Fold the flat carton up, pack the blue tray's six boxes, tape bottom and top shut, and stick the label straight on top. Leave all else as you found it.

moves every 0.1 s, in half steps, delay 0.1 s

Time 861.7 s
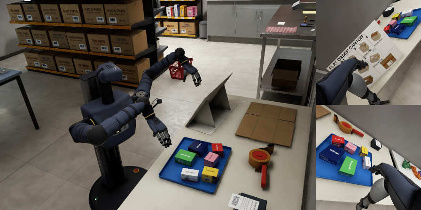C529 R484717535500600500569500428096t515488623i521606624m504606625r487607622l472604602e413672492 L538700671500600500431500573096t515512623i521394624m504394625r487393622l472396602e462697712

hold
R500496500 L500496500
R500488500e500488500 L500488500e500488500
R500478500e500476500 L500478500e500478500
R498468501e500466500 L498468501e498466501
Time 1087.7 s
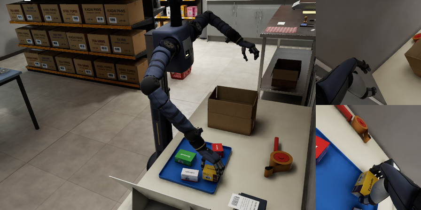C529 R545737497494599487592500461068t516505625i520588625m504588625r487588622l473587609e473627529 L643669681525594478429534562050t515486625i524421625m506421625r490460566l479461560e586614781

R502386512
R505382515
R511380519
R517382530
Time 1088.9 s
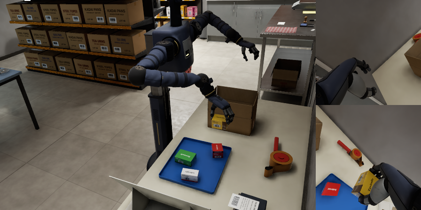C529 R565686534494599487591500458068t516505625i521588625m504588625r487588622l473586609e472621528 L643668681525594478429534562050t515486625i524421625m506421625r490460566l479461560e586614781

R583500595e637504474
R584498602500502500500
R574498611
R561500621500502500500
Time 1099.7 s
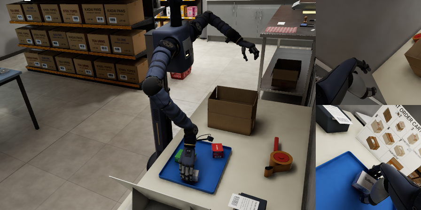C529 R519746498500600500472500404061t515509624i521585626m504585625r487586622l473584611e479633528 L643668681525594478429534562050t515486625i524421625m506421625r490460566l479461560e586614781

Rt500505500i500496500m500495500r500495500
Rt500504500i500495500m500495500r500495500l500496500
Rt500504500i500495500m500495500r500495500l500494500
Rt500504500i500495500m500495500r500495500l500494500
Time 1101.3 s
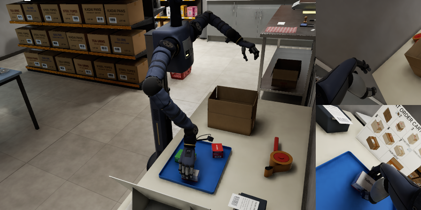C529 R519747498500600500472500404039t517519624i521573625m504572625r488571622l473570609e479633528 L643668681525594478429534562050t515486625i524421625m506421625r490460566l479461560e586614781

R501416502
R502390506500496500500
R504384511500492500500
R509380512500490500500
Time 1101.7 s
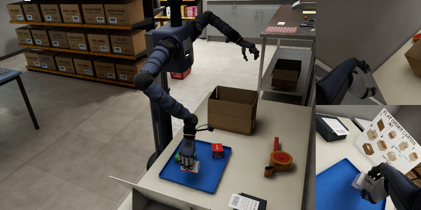C529 R519725499500600500474500403039t517519624i521573625m504572625r488571622l473570609e466624531 L643668681525594478429534562050t515486625i524421625m506421625r490460566l479461560e586614781

R512380515502488499500
R519382523502484499500
R527388535500482500500
R541402553500478500500
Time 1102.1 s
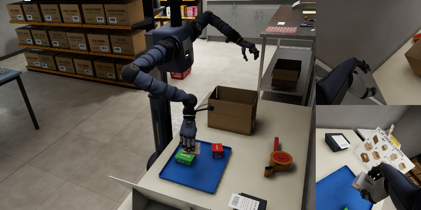C529 R523700504500600500485500401039t517519624i521573625m504572625r488571622l473570609e454618537 L643668681525594478429534562050t515486625i524421625m506421625r490460566l479461560e586614781

R557422569501474502500
R578450568501472502500t499527493r500496499l499499500
R596474559502472499500
R607490559502472499500
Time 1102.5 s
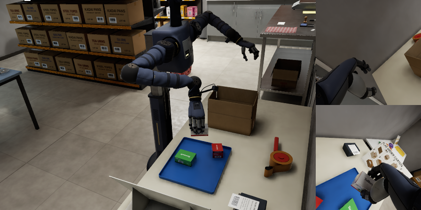C529 R539688519500600500505500400039t516519624i521573625m504572625r487571622l472570609e459619533 L643668681525594478429534562050t515486625i524421625m506421625r490460566l479461560e586614781

R611498566500474500500e601522457
R610500579500474500500e616518462
R607498591500474500500e626516471
R601498604502474499500e630516483
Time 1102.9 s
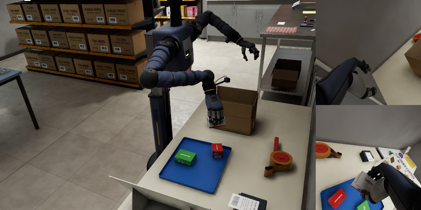C529 R562688535500600500525500403039t516519624i521573625m504572625r487571622l472570609e484624526 L643669681525594478429534562050t515486625i524421625m506421625r490460566l479461560e586614781

R594500613502472499500
R582500621500472500500
R570500623500474500500t498527493i500485497l500498500e632520518
R559500623502474499500e623514528
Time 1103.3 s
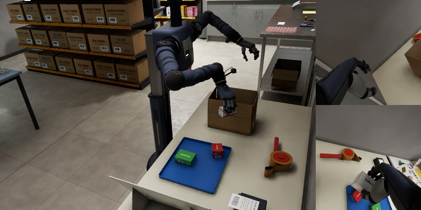C529 R580688561500600500544500410039t516519624i521573625m504572625r487571622l472570609e513628527 L643669681525594478429534562050t515486625i524421625m506421625r490460566l479461560e586614781

R548500621502472499500
R534500617500472500500
R528498613500474500500e595514546
R536498604502474499500e589508551
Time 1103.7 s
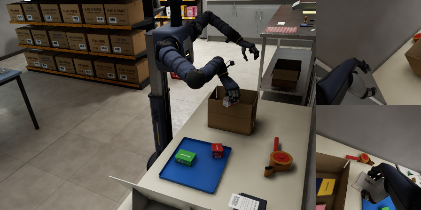C529 R588688584499600500559500419039t516519624i521573626m504572625r487571622l472570609e531631533 L643669681525594478429534562050t515486625i524421625m506421625r490460566l479461560e586614781

R547500600502472499500e582510555
R560500600502470499500e580506562
R567500597500470500500e577498566
R569500590500462500500e562494559
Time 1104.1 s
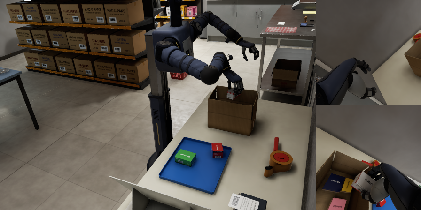C529 R601688608499600500576501436039t516519624i521573626m504572625r487571622l472570609e554632549 L643669681525594478429534562050t515486625i524421625m506421625r490460566l479461560e586614781

R561498580501458497500e544490546
R536498547501470497500e522494524
R511498513
hold
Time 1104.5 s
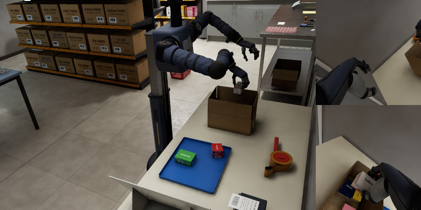C529 R609687620500600500588500453039t516519624i521573626m504572625r487571622l472570609e560631555 L644669681525594478429534562050t515486625i524421625m506421625r490460566l479461560e586614781

hold
hold
hold
R510548503500498500500m501494499l501499500
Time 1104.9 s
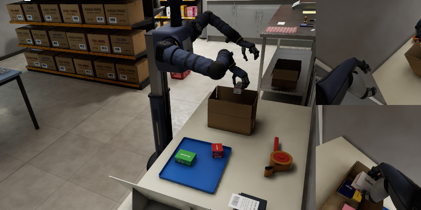C529 R609687619500600500588500453039t516519624i521573626m504572625r487571622l472570609e559631555 L643669681525594478429534562050t515486625i524421625m506421625r490460566l479461560e586614781

R518594504500494500500
R520610503500494500500e498556518
R518606502500496500500e499548520
R516602503e497552522
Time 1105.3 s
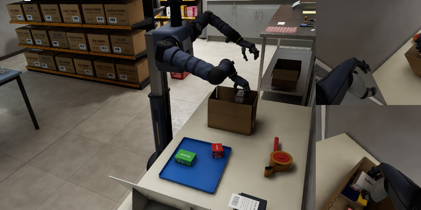C529 R613709620499600500590501456039t515519624i521573626m505573625r487572622l472571609e559642559 L643668681525594478429534562050t515486625i524421625m506421625r490460566l479461560e586614781

R514600503e496554525
R511594502e496548525
R507586502e496542525
R504564499e495532517
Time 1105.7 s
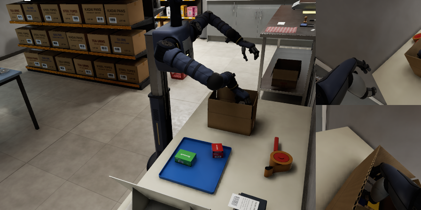C529 R616729621499600500590501456039t515519624i521573626m505573625r487572622l472571609e558652564 L643669681525594478429534562050t515486625i524421625m506421625r490460566l479461560e586614781

R502538499e495520510
R500516500e497508503
hold
hold
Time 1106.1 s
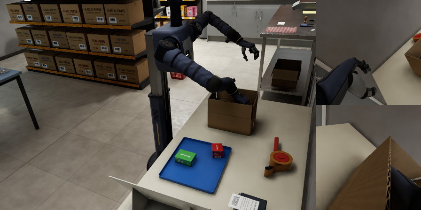C529 R616734621500600500590500456039t515519624i521573626m505573625r487572622l472571609e558655566 L643668681525594478429534562050t515486625i524421625m506421625r490460566l479461560e586614781

hold
R499500498t499521496i500489498m500495499r500497499
Rt499507499i500496499m500498499r500499500l500499500
Rt500499500i500501500m500501500r500501500l500501500
Rt500499500i500502500m500502500r500502500l500503500
Rt500498500i500503500m500504500r500504500l500504500
Rt500497500i500504500m500504500r500504500l500505500
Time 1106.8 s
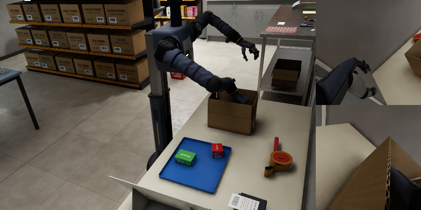C529 R616734621500600500590500456044t516516625i521575626m505574625r487573622l472573609e558655566 L643669681525594478429534562050t515486625i524421625m506421625r490460566l479461560e586614781

Rt500489500i500511500m500511500r500513500l500515500
Rt500483500i500518500m500518500r500519500l500518498
Rt499482500i500517500m500520500r500518500l500517496
Ri500513499r500513499l500510496
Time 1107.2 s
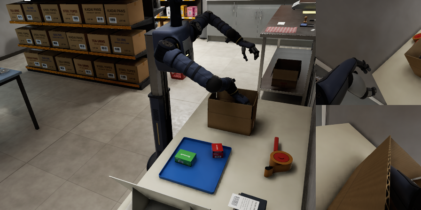C529 R616734621500600500590500456074t515502625i521591626m504590626r487591622l472591608e558655566 L643669681525594478429534562050t515486625i524421625m506421625r490460566l479461560e586614781

Rl500507497
hold
hold
hold
